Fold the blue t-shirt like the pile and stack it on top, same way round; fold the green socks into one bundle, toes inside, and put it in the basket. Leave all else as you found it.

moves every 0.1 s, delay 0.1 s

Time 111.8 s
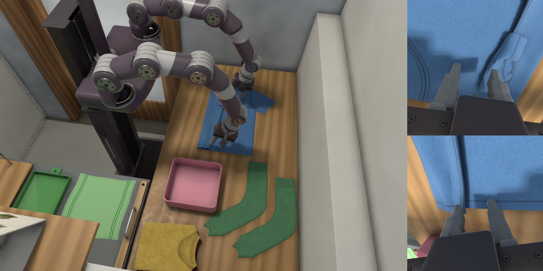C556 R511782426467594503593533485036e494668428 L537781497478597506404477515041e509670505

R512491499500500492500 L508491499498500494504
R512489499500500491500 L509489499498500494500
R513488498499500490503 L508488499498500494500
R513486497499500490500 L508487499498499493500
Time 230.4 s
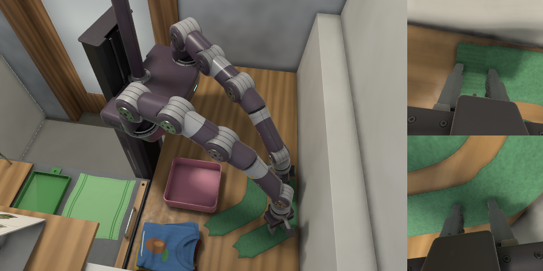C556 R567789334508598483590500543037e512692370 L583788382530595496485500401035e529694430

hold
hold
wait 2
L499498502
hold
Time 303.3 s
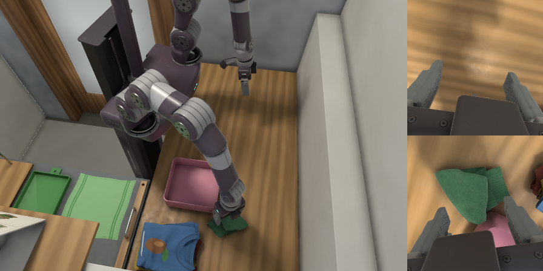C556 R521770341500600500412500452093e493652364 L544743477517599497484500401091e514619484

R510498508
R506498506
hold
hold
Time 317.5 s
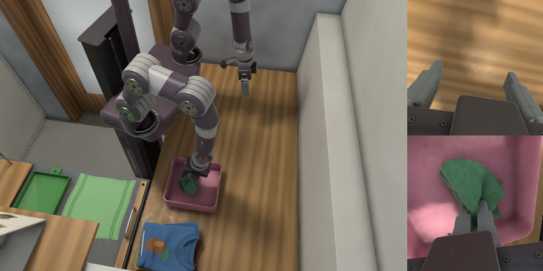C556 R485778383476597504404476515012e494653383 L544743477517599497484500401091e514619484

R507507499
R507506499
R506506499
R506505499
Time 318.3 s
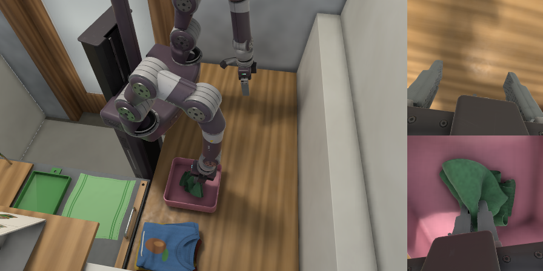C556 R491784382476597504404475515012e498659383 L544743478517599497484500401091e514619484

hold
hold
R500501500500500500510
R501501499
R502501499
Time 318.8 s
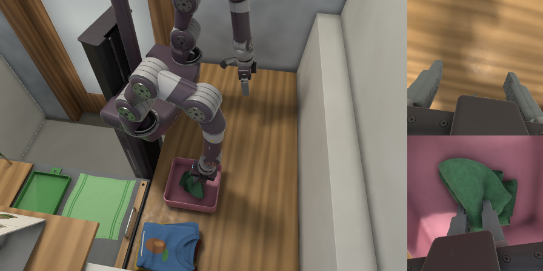C556 R491784382476597504404475515022e498659383 L544743478517599497484500401091e514619484

R502501500500500499508
R502501500
R502501500500500500509
R503501499
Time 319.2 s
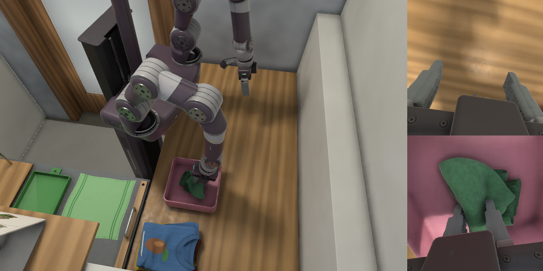C556 R493785382476597504404476515040e499659383 L544743478517599497484500401091e514619484

R504501499500500500505
R503501500
R502501500
R502499500
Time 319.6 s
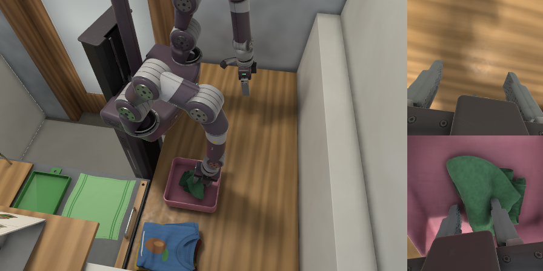C556 R494785381475597504404475515045e499660383 L544743478517599497484500401091e514619484

R501497500
R501494500
R501491500499500499500
R502487500
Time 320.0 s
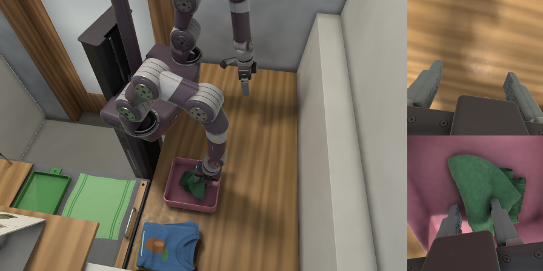C556 R495783381476597504404475515044e499659383 L544743477517599497484500401091e514619484

R501485500500500499500
R502483499
R503481499500500499503
R504479500500500498500
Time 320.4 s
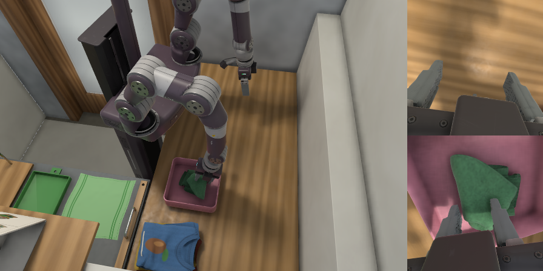C556 R496777381477597503404477515044e497653384 L544743478517599497484500401091e514619484

R504477501500499498506
R505474502500497498500
R506473503499497497506
R507474503499496497500
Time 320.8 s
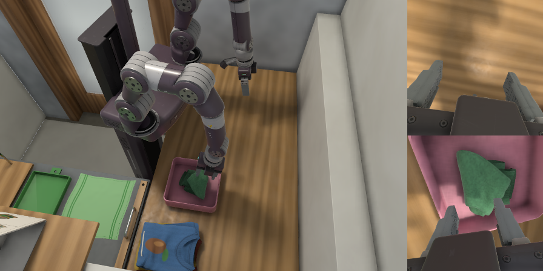C556 R498768381480598503403480513054e493644386 L544743478517599497484500401091e514619484

R509476503500496497508
R511479504500495497500
R513482506500494497508
R516483509500493497500
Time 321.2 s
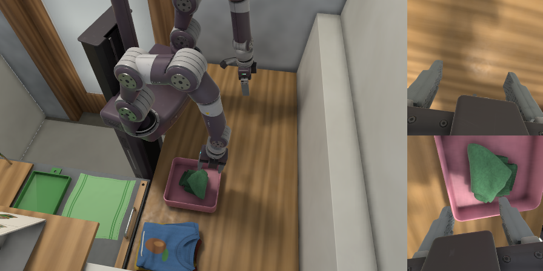C556 R503757383486599500401486506076e488635390 L544743478517599497484500401091e514619484

R519484511500492497509
R522484512501491497500
R523486513501490497507
R523487515501490497500
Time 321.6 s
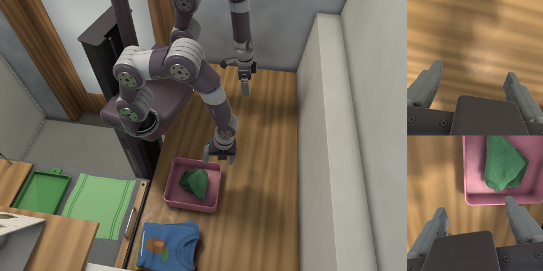C556 R512750388490600499401490494092e486631395 L544743478517599497484500401091e514619484

R522489515501491497500
R521490515500492497500
R519492515500492498500
R517493514501492498500
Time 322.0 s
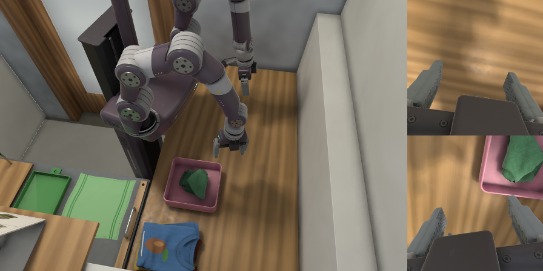C556 R522746394494600498402494480092e487630399 L544743478517599497484500401091e514619484

R515495513501493498500
R514495513501494498500
R514495514501494497500
R513496514501494498500
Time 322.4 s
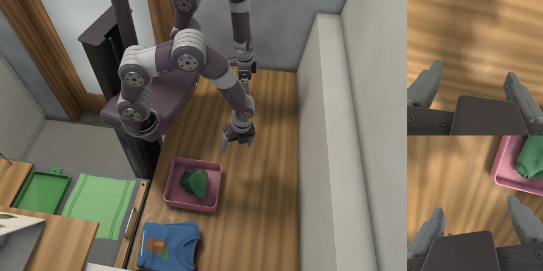C556 R529744400497600499405496470092e489630403 L544743478517599497484500401091e514619484

R512497514501494498500
R512498515501495498500
R510498514501496498500
R506498508501497499500
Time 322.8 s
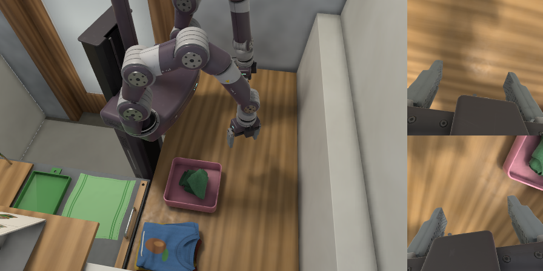C556 R535743406499600499407499463092e491631406 L544743478517599497484500401091e514619484

R501499502
hold
hold
hold
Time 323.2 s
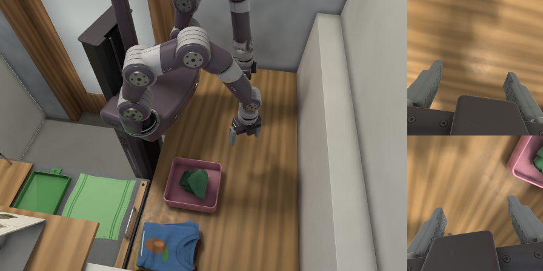C556 R536743407500600500408500461092e492632406 L544743478517599497484500401091e514619484

hold
hold
R498499499
hold
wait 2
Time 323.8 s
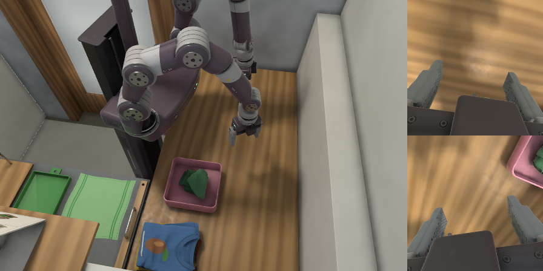C556 R536743407500600500408500461092e491631406 L544743478517599497484500401091e514619484

hold
hold
hold
hold
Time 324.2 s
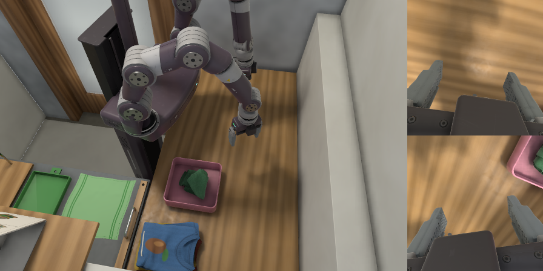C556 R536743407500600500408500461092e491631406 L544743478517599497484500401091e514619484

hold
hold
hold
hold
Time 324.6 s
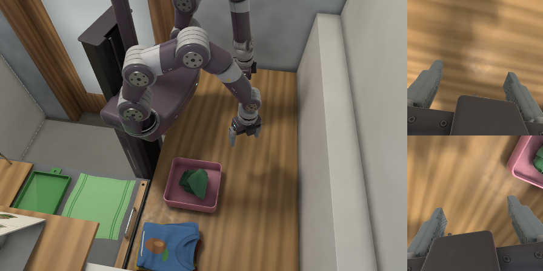C556 R536743407500600500408500461092e491631406 L544743478517599497484500401091e514619484

done
